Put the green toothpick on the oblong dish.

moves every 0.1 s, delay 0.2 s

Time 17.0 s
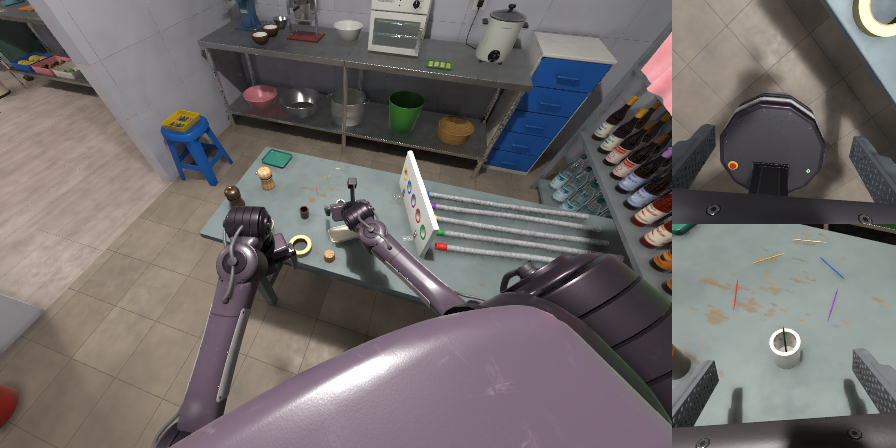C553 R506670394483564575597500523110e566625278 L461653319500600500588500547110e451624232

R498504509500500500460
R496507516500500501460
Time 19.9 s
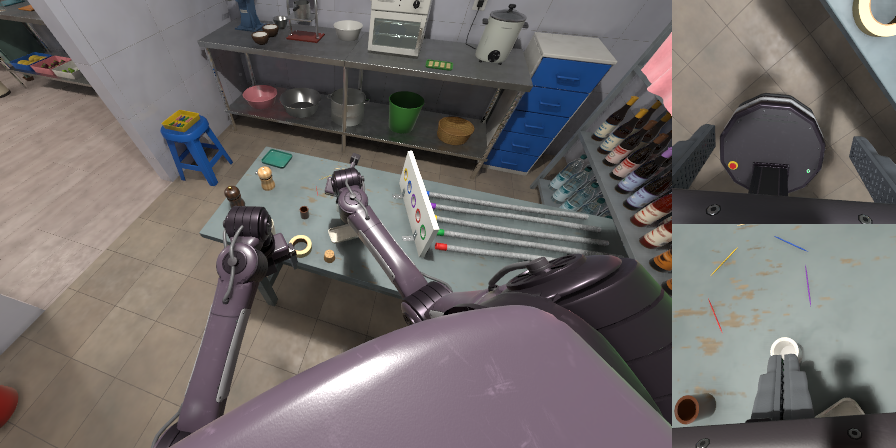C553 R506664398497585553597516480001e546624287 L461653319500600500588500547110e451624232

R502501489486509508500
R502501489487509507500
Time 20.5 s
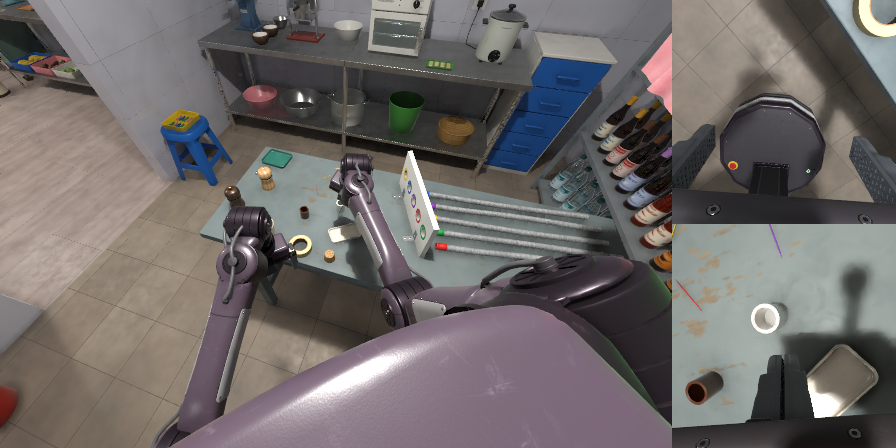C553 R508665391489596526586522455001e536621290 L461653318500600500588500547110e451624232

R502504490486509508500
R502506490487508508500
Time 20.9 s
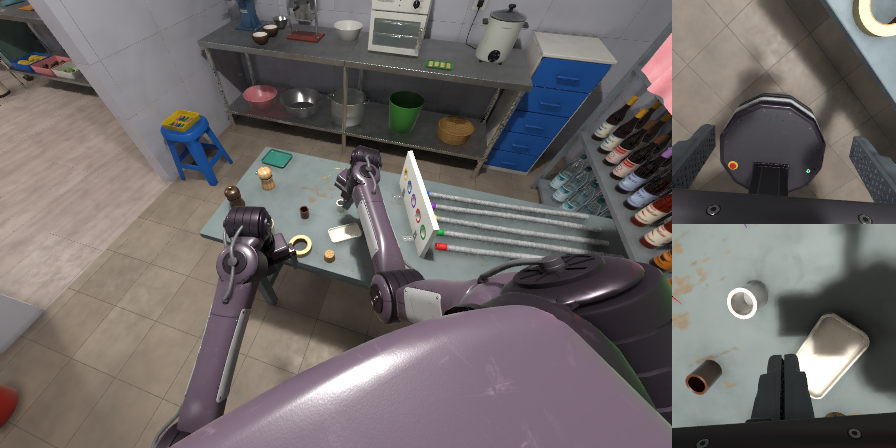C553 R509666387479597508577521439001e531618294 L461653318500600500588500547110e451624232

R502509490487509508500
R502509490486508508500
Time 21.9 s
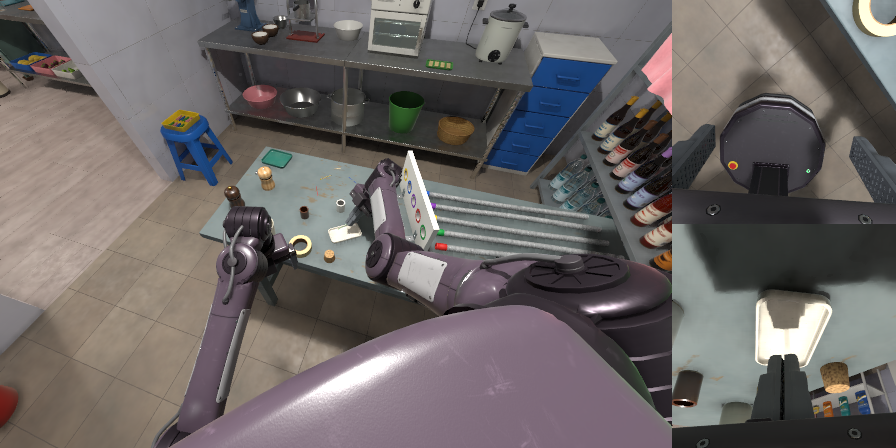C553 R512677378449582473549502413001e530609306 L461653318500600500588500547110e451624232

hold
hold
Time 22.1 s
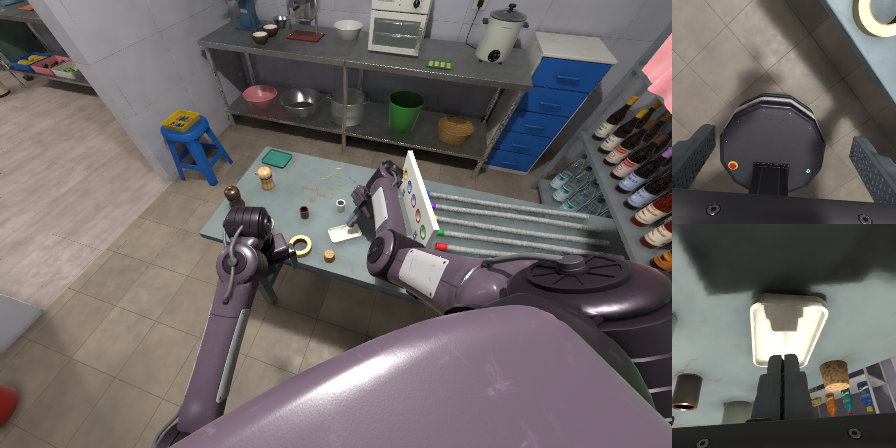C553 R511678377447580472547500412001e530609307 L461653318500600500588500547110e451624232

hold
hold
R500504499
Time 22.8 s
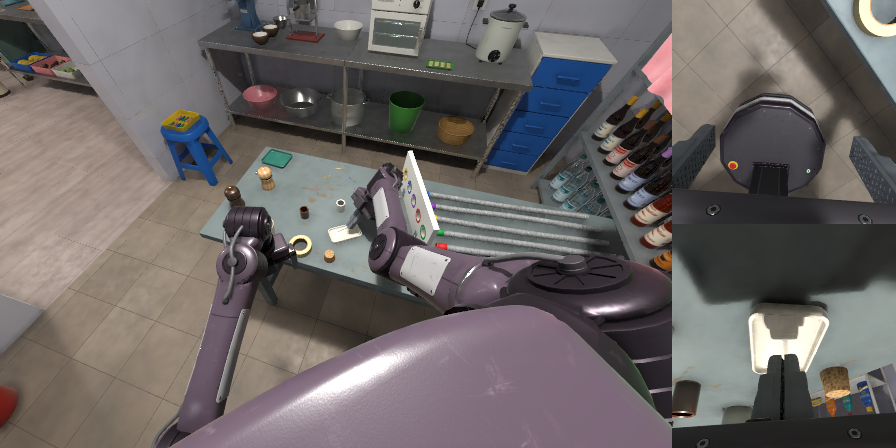C553 R512681378447580472547500412001e531608308 L461653318500600500588500547110e451624232

R500505499500500500514
hold
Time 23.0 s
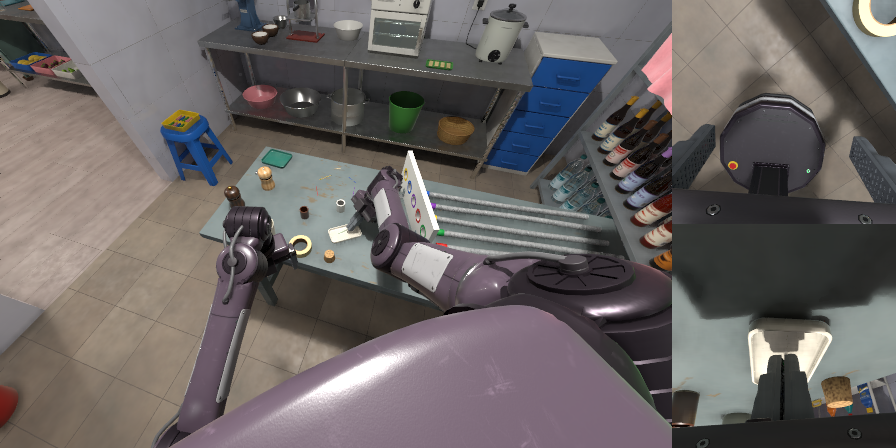C553 R512684378447580471547500412001e532607309 L461653318500600500588500547110e451624232

hold
hold
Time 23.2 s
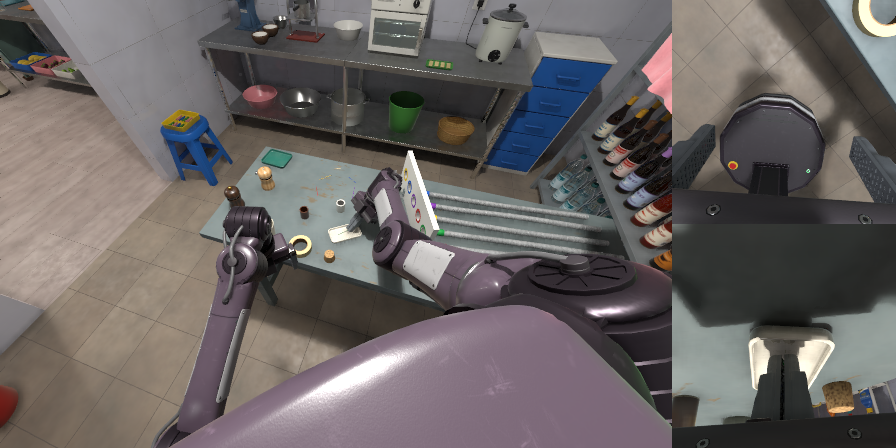C553 R512685378447580471547500412001e533607310 L461653318500600500588500547110e451624232

hold
hold
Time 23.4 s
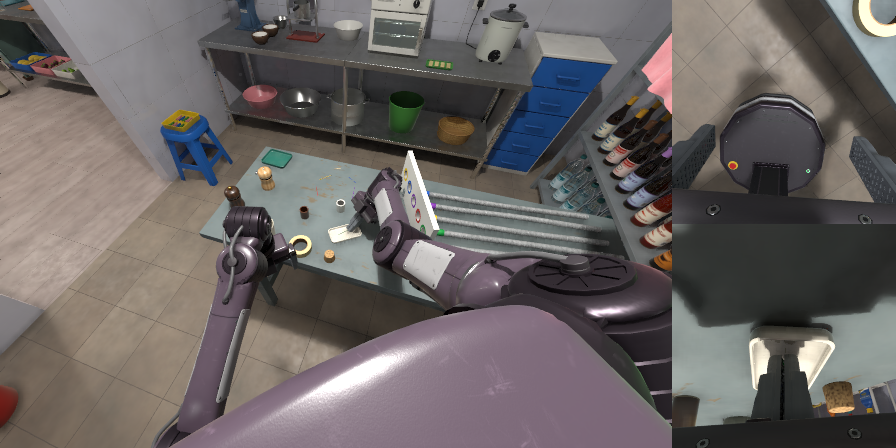C553 R512685378447580471547500412006e533606311 L461653318500600500588500547110e451624232

hold
hold
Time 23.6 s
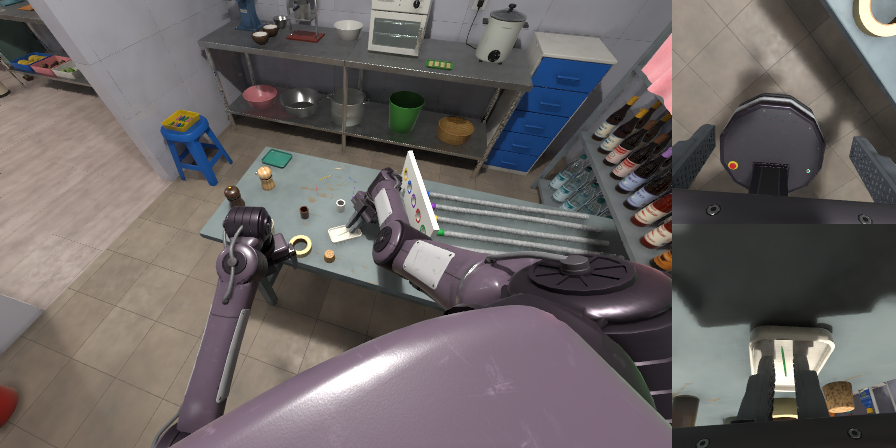C553 R512685378447580471547500412015e533607311 L461653318500600500588500547110e451624232

hold
hold
R500498497
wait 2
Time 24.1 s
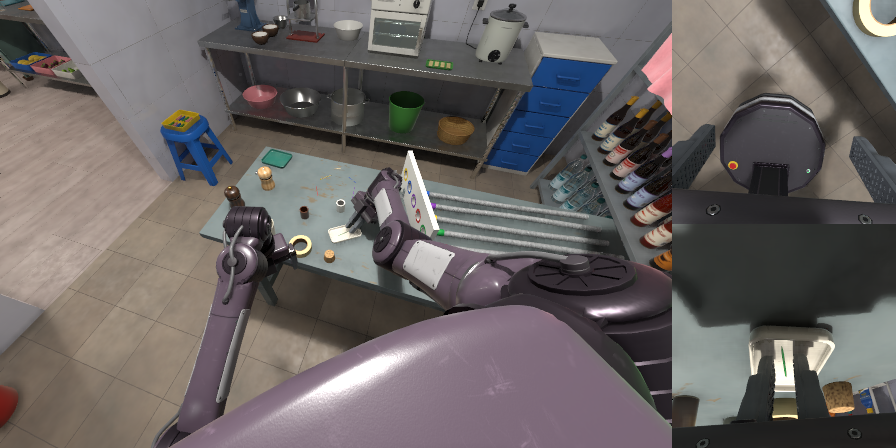C553 R512685378447580471547500412015e533607310 L461653318500600500588500547110e451624232

hold
R500488497
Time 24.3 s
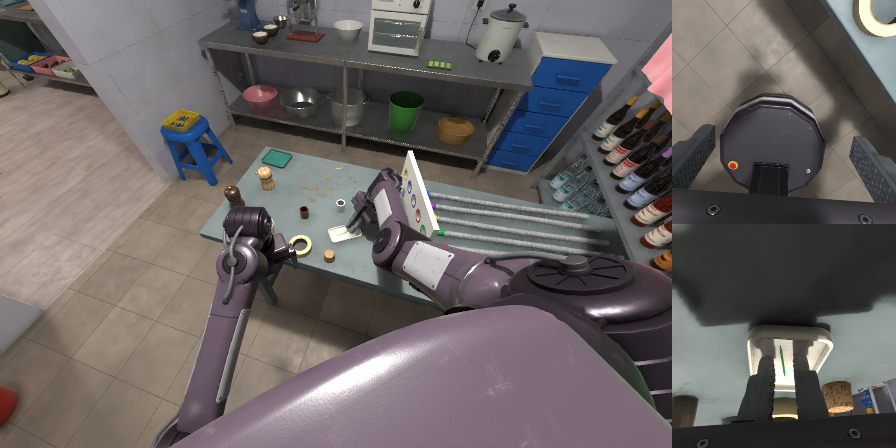C553 R512685378447580471547500412015e533607310 L461653318500600500588500547110e451624232

R501476496
R502466490
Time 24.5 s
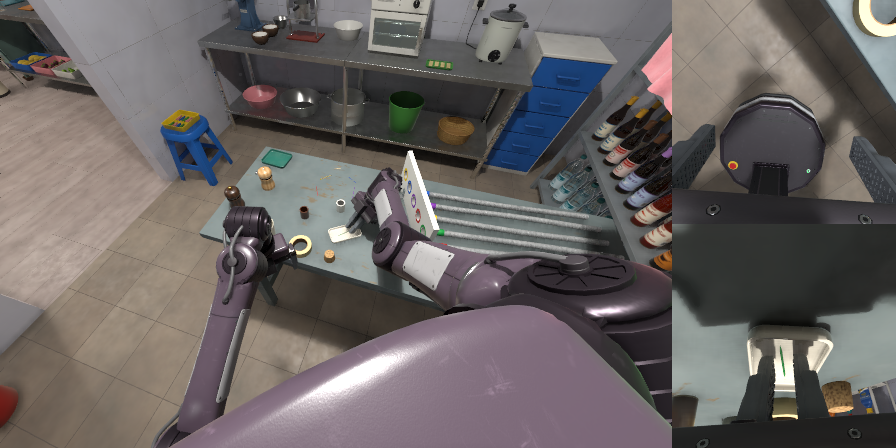C553 R512684378447580471547500412015e533607310 L461653318500600500588500547110e451624232

R504459483
R504464481
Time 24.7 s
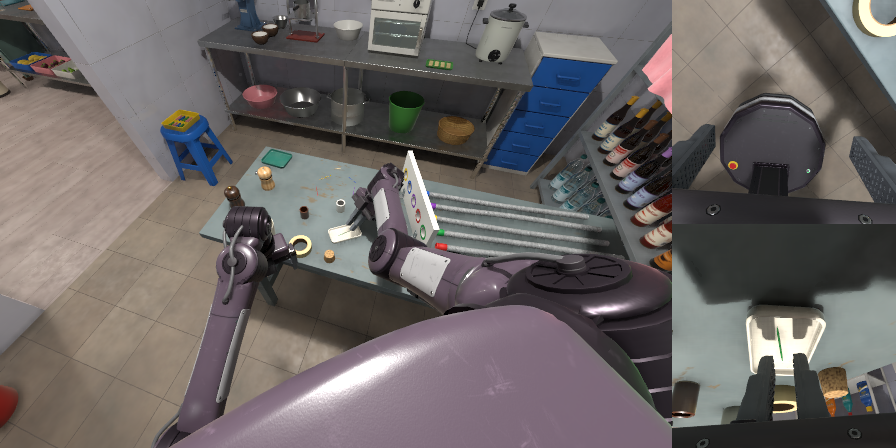C554 R513678377447580472547500412015e531609307 L461653318500600500588500547110e451624232

R503475484
R502487491
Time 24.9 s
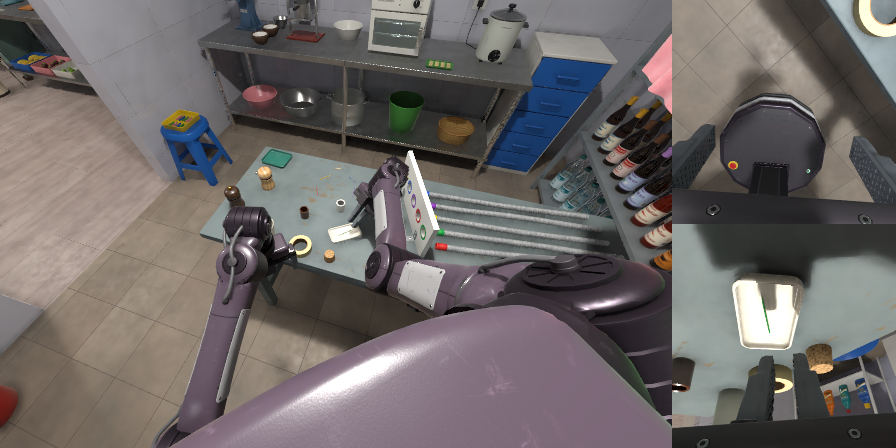C553 R514669373447580472547500412015e529612302 L461653318500600500588500547110e451624232

hold
L499500499
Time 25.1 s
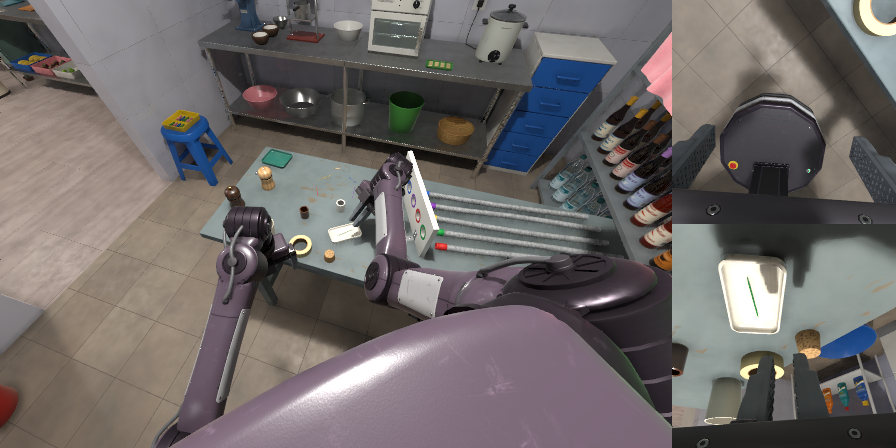C553 R514665371447580472547500412015e529615298 L461653318500600500588500547110e451624232

hold
hold
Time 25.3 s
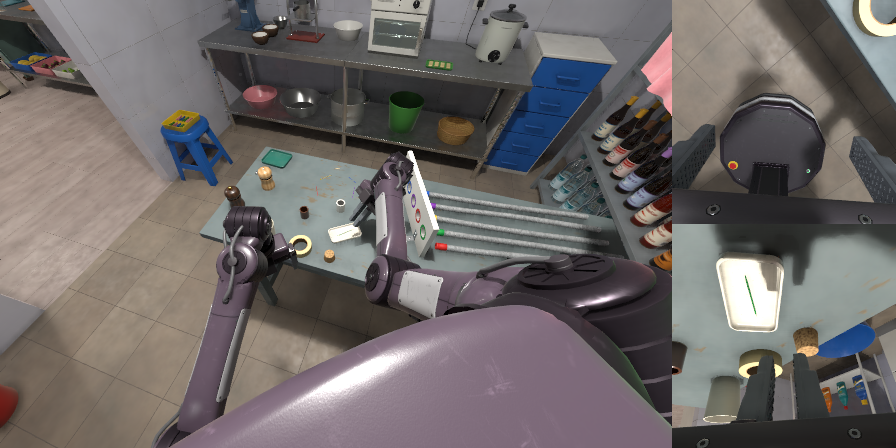C553 R514665370447580471547500412015e529615298 L461653318500600500588500547110e451624232

hold
hold
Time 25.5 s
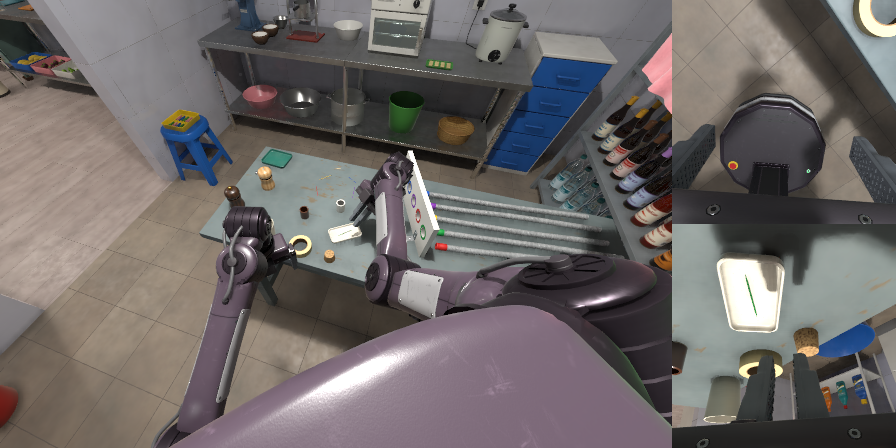C553 R514665370447580471547500412015e529615298 L461653318500600500588500547110e451624232

hold
hold
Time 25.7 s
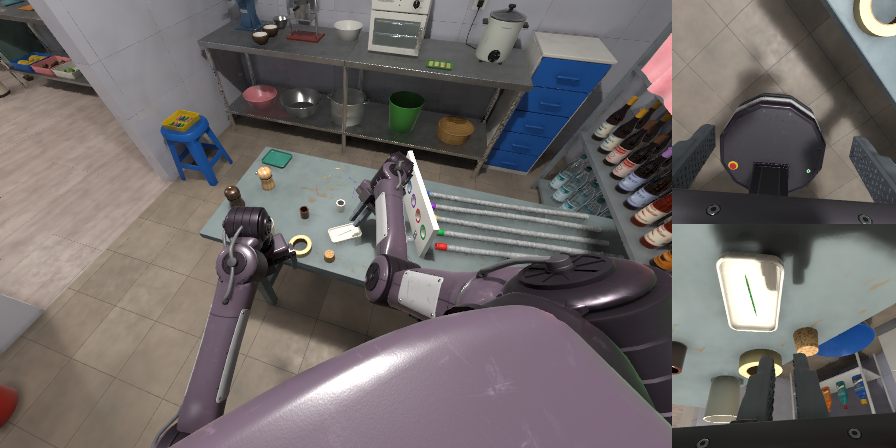C553 R515665370447580471547500412015e529615298 L461653318500600500588500547110e451624232

hold
hold
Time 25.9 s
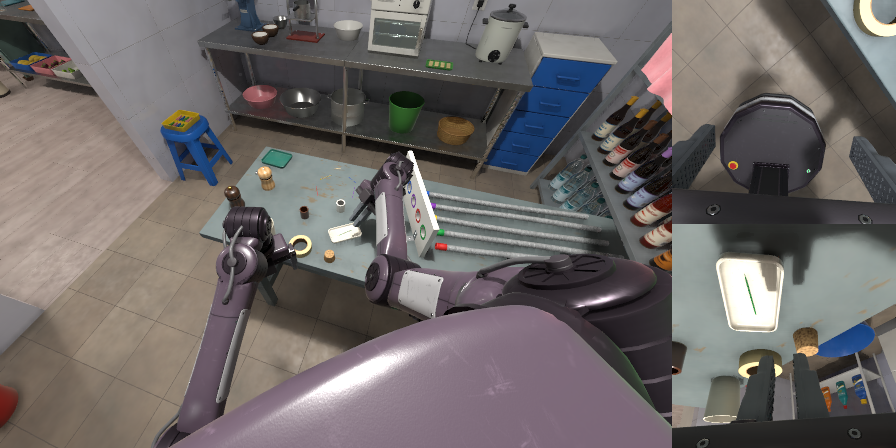C553 R515665370447580471547500412015e529615298 L461653318500600500588500547110e451624232

hold
hold
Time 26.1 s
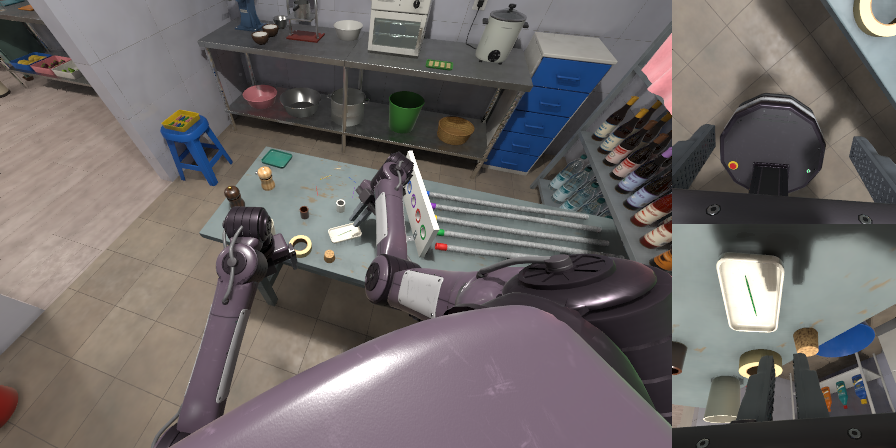C553 R515665370447580471547500412015e529615298 L461653318500600500588500547110e451624232

hold
hold
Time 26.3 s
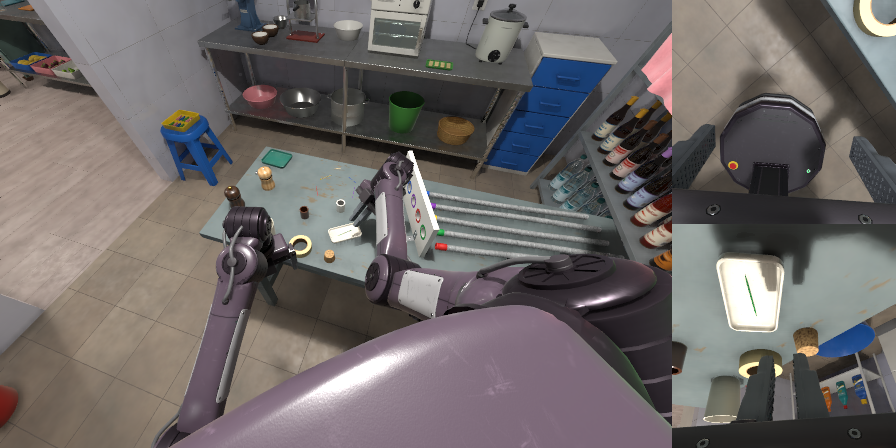C553 R515665370447580471547500412015e529615298 L461653318500600500588500547110e451624232

done
